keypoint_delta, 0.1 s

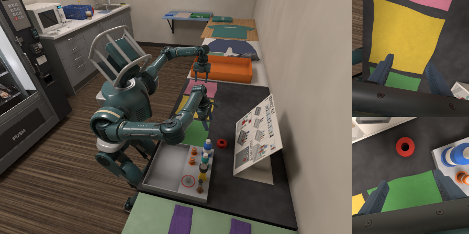R 172 708 793, 31 94 -11, -37 1 -93, 84. L 164 654 1181, 0 100 -1, 97 0 -23, 60. Base. Camera 863, -1 64 77, 100 2 0

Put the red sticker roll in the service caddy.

R527514494501500501502500501 L500500501500501499500501499 B500500500
